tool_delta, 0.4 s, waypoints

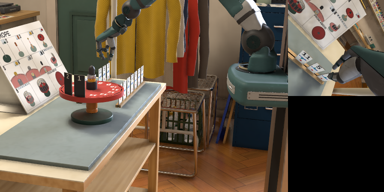R -148 418 1978, 5 99 16, -96 0 29, 5, tips 15 32 125, 15 61 126, 6 44 74. Camera 541, 1 28 96, 100 -2 0

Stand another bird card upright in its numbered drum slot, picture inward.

R472503516500499503500t500500500i500501500m500500500
